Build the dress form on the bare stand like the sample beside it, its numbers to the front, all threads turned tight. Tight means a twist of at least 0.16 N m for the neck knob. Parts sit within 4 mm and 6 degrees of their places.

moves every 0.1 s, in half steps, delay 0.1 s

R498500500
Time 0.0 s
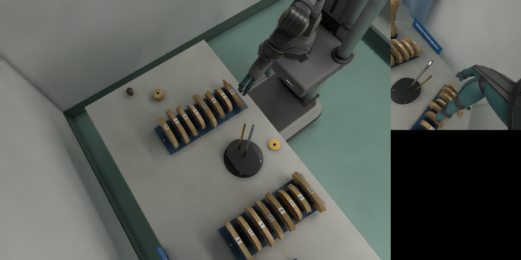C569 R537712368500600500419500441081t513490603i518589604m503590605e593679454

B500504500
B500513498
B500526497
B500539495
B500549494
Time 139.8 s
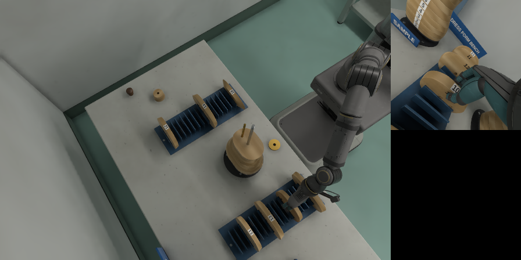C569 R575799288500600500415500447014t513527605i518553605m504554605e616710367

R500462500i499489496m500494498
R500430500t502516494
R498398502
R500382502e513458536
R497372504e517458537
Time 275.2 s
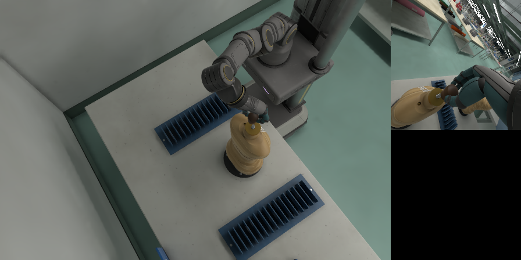C569 R533712341502600499594497465024t513520604i518556605m503556605e539708404

R511532493
R511538495498502500500
R506530499
R502520500
R500512502
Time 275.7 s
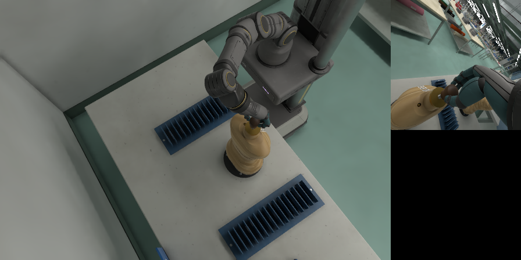C569 R535718339503600498593497465024t513520604i518556605m503556605e535703413

R498510502
R498508502
hold
hold
hold
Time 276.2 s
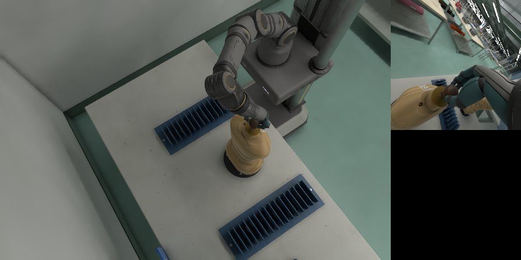C569 R535720339503600498593497465024t513520604i518556605m503556605e535702415

R500502502502502502500t503520494i499486495m500493498
R500504500503512507500t503525492i499483494m500492497
R500502500503550505500t503526491i499482494m500491497
R500500500502590502500t503527491i499482494
R498498502500618500500
R498498500500624500500
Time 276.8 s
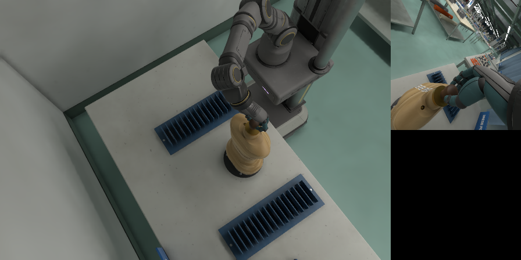C569 R535721339500600500575500434023t514519604i519555605m503555605e538695423

R498498500500626500500
R496500499500626500500
R496500501500628500500
R496498501500628500500
R496500501500626500500
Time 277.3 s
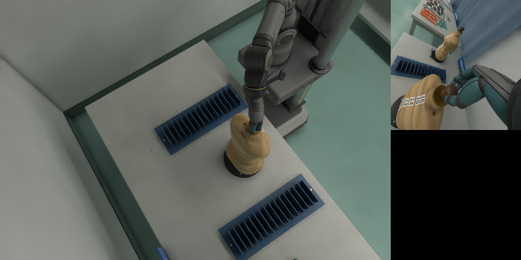C569 R535721339500600501485501401023t513520604i519555605m503555605e561683438

R496500501500626500500
R496498501500626502500
R496498501500628502500
R496498501500628502500
R495498503500624502500
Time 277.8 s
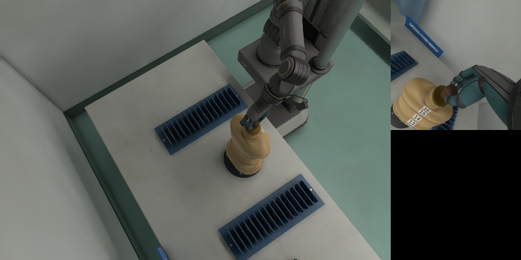C569 R534721339501600500409501459023t514520605i519555605m503555605e560684433

R495498503500600502500
R497498504502572502500
R497498504502554500500
R497498504502548500500
R495500503500546498500e514532447
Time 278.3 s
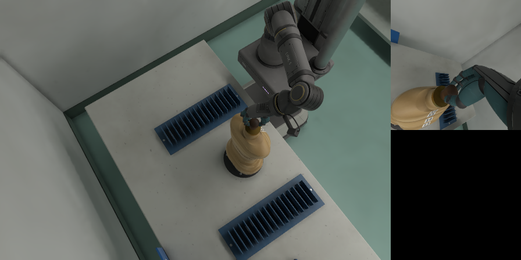C569 R534721339500600500403500524023t514519605i519555605m503555605e555693413

R498498502500536500500e524524461
R498498502500520500500
hold
hold
R498498502500498500500t503526491
R500502500500488500500t501513497i498492498m501496499
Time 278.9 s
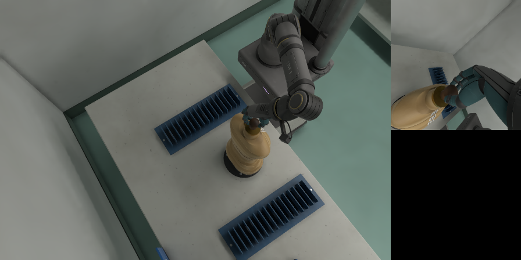C569 R534721339500600500410500543023t513519605i519555605m503555605e559697406

R500506500500472498500t500499500i500501500m500500501
R500506498500438498500m500501500
R500506498500406498500t500499500i501501500m500502500
R502502500500384500500t500498500i500502500m500502499
R501500504500378500500t500497500i500503500m500503500
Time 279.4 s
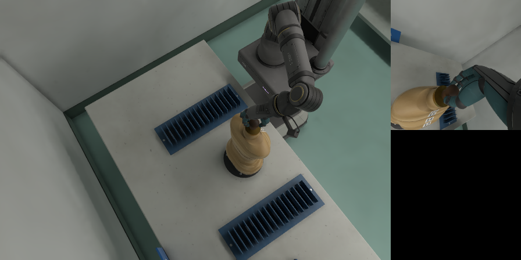C569 R534722339500600500401500511027t514517605i519557606m503557606e558691416

R502498502498378500500t499496500i500504500m500503500
R502498502498378498500t500498500
R500498502498378498500i500501500
R498498502498376498500t500501500
R496496501498376500500
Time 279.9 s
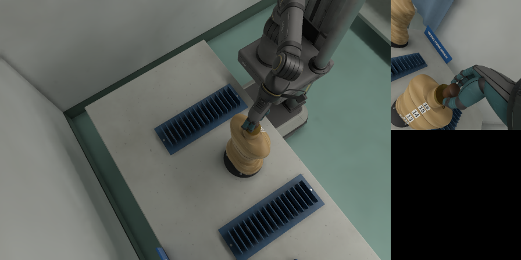C569 R535723339500600501435501424035t514514605i520561606m503561606e566682437

R496496501496376499500
R498496502498376498500
R498498500498376498500t499501500i499500500
R498498500498376498500t499502500
R496498501498376498500i499500500m501500500
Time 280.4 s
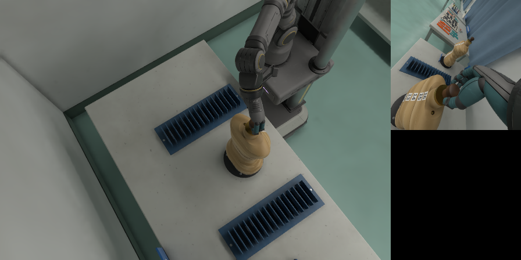C569 R535722340500600501526501403034t514515605i519561606m503561606e558684434

R497498504500376498500i499500500
R495500503500384498500t500501500
R495504503500420500500
R498504502500462500500
hold
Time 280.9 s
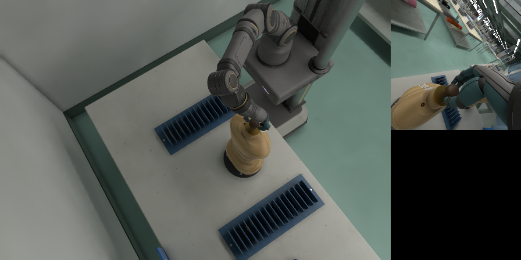C569 R535722340500600499592499461032t513517605i518561606m504561606e540698416

hold
hold
Rt500503500i500496500m500497500
R500498500502504500500t500506500i500494500m500494500
R500498500502510500500i500494500
R500498500500522500500t500502500i500498500m500499500
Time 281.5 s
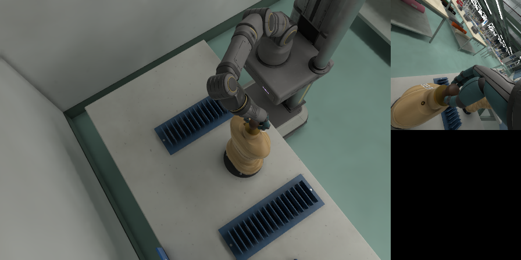C569 R535722340500600500593500463028t513518605i518558606m504558606e539699415

R500498502500556500500t501512497i499493498m500497498
R500498502500592500500t502522493i499487495m500494497
R500498502500616500500t503530489i499482493m500491496
R500498500500622500500t504528490m500492497
R500498500500624500500t505528490i499482494m500491497
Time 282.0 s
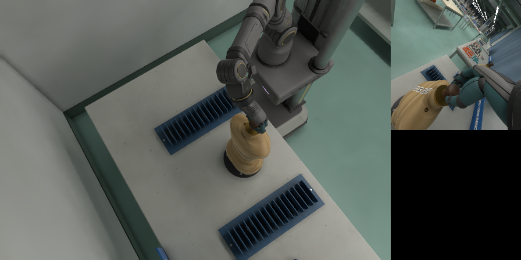C569 R535723340500600501557501418024t511520604i518557605m503557605e548688427

R500498500500624502500
R500498500500624502500
R498498500500622502500
R498498500500622502500
R498498498500624502500
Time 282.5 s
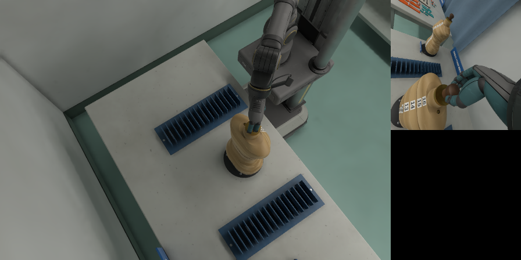C569 R535723339501600501463501407024t512521604i518557605m503557605e565682438

R498498498500626502500
R498496500500626502500
R498496500500624502500
R496496499500624502500
R496496499502626502500
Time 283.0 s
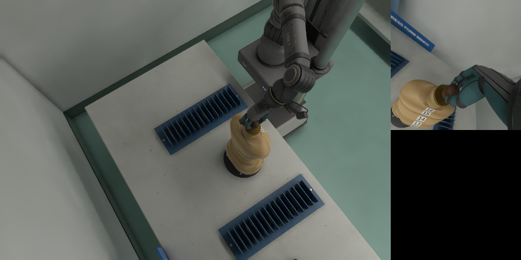C569 R535723339501600500402501478024t512521605i518557605m503557605e561685428

R498496502502620502500
R498498502502582502500
R500498502502540502500
hold
hold
